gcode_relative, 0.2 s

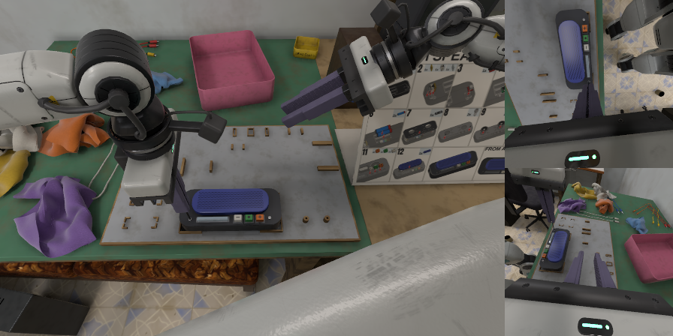R 454 -221 186, 31 71 -63, 93 -38 3, 26. L 375 21 117, 0 0 -100, -96 27 0, 2. Base. Head -21 54. Camera 138 -26 509, 55 -21 -81, -35 -94 0

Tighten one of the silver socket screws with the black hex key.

T2 G91 G1 X1.1 Y0.0 Z-0.1 A0.1 B-0.1 C-23.0 S0.0
